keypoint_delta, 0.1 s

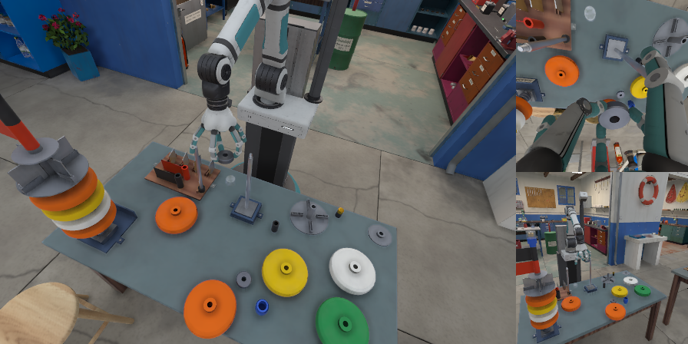R -76 543 583, 5 99 -14, 39 -15 -91, 51, tips 0 0 143, 89 -29 145, 33 41 146, -30 38 146, -89 -29 145. Base. Camera 913, 6 74 67, 100 -8 0

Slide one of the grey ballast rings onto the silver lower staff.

R526482511504498485509501520t502505497i501500500m477491495r521494495l499499500 B500500500
